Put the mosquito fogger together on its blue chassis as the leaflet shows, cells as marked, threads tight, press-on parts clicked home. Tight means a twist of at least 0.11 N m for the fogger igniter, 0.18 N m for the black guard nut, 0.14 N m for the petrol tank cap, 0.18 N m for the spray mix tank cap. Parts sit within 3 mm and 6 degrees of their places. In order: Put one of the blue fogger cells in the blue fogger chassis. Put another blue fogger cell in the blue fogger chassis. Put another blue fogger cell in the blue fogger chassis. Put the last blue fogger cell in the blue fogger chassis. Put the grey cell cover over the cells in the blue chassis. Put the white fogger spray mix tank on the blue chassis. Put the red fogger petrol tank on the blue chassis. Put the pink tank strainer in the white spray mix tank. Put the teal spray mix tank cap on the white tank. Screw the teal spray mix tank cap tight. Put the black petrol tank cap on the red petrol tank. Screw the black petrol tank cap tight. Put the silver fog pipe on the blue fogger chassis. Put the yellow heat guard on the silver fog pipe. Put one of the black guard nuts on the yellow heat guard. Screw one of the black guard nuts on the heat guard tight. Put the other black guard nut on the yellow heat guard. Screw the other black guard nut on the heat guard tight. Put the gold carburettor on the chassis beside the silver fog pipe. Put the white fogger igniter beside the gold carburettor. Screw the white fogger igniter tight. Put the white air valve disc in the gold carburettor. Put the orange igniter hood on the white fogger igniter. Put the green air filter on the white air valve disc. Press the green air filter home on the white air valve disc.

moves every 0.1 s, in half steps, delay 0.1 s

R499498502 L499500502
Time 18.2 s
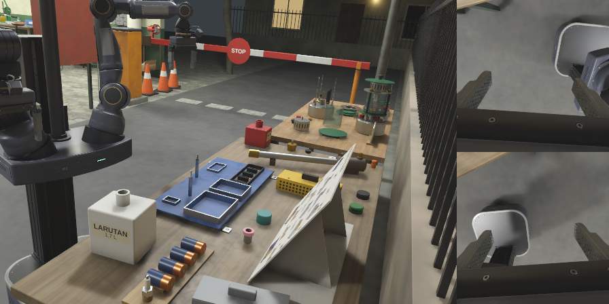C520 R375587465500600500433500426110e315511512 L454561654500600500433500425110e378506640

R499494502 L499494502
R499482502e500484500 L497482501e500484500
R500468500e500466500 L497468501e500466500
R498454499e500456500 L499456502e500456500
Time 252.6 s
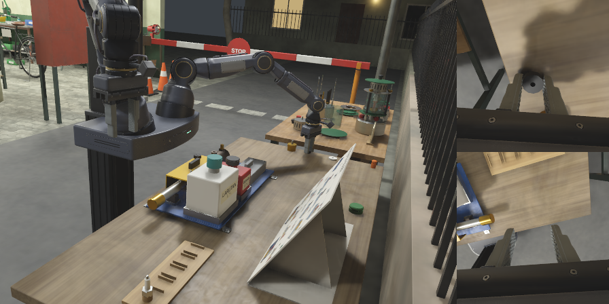C520 R447569449500600500444500417048e412488515 L605649666500600500434500425027e538549662

L472444472500498500500
L447438443500496500500
L422450416500494500500
L410460401500494500500
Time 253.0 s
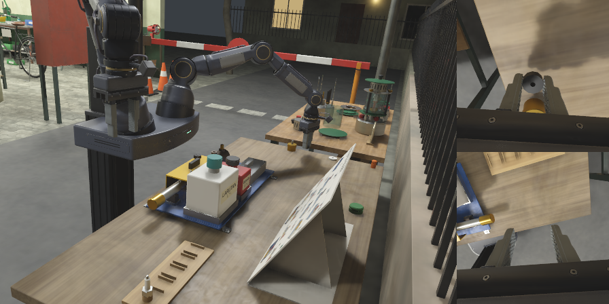C520 R447569449500600500444500417048e412488515 L599640660501600500435500424027e535535659

L404468398499494502500
L404474398499494502500
L402474394499494502500e462438435
L404474398501494503500
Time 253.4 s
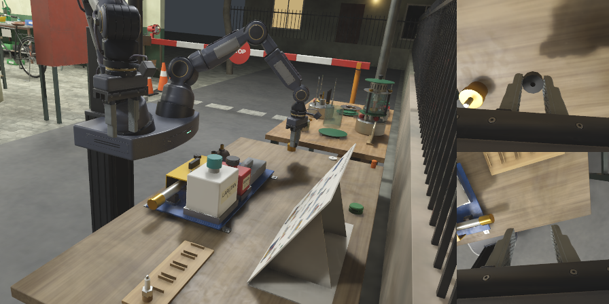C520 R447569449500600500444500417048e412488515 L580633638501600500439500421027e527516649

L404474395499494502500
L408474400500494500500
L406474399500494500500
L404474398499494502500
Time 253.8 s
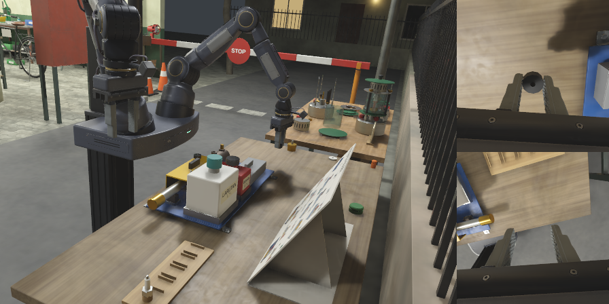C520 R447569448500600500444500417048e412488515 L560628616501600500442500418027e518505635

L406474399499494502500
L408474400500494500500
L406474399500494500500
L404474398499494502500
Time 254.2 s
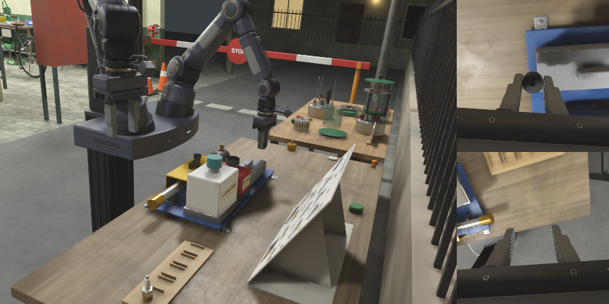C520 R447569448500600500444500417048e412488515 L540622594501600500446501416027e505498622

L404474398499494502500
L407474397499494502500
L407474397500494500500
L404474398500494500500
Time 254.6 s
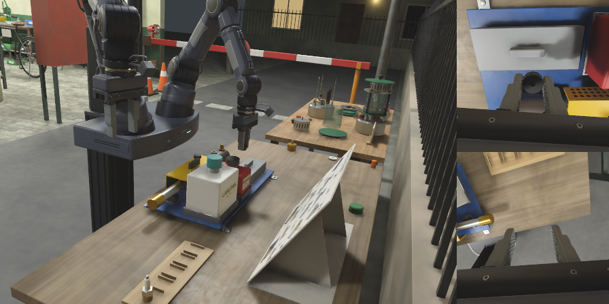C520 R447569448500600500444500417048e412488515 L520617572500600500450500413027e492495609

L407474402498494499500
L406474399497494501500
L406474399499494502500
L405478396500494500500
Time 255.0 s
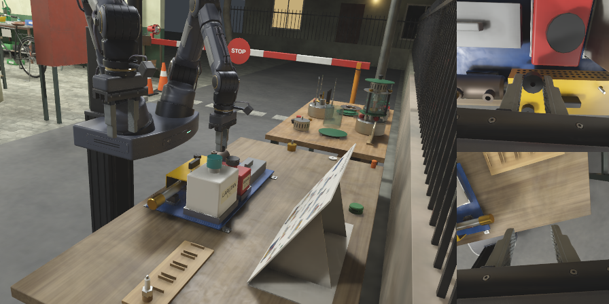C520 R447569448500600500444500417048e412488515 L500612550501600500454500411027e477496599

L411486403498494499500
L431506425497494501500
L458522455
L480520478
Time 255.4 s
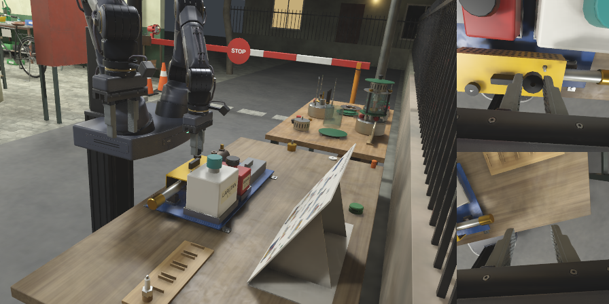C520 R447569448500600500444500417048e412488515 L483609531501600500458501409027e466501589

L494506495
hold
L500498504
hold
hold
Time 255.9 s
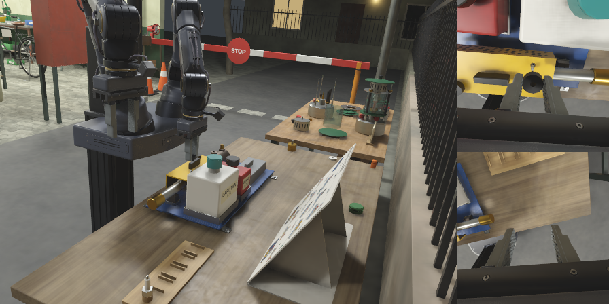C520 R447569448500600500444500417048e412488515 L479612527500600500459500409027e464504587

hold
L502498505
hold
hold
hold
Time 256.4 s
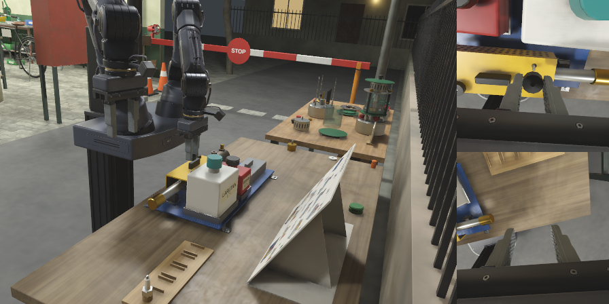C520 R447569448500600500444500417048e412488515 L479612527500600500459500409027e465504587

L496518503
L495536502501500498500
L497540501
L497530501
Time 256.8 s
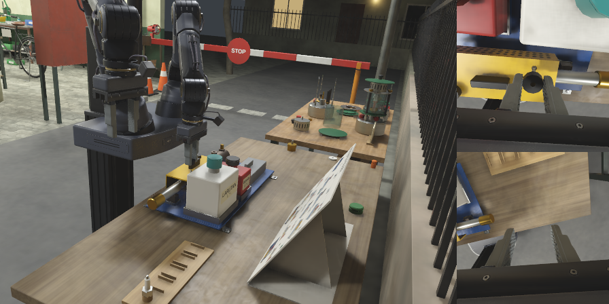C520 R447569448500600500444500417048e412488515 L479617527501600500459501409027e464506585

L498524504
L498518504
L499510502
hold
